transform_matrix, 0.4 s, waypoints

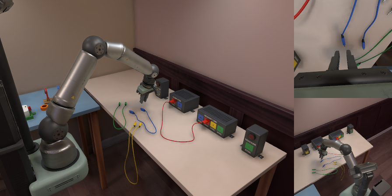R 578 125 74, -4 34 -94, -99 -13 -1, 18. Camera -64 -844 698, 50 73 -46, 82 -57 -1
matrix: 0.124 -0.992 -0.040 0.578 -0.931 -0.130 0.342 0.125 -0.344 -0.005 -0.939 0.074; gripper: 0.018

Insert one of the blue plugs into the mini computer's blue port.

matrix: 0.224 -0.971 -0.079 0.577 -0.913 -0.238 0.331 0.126 -0.341 -0.002 -0.940 0.065
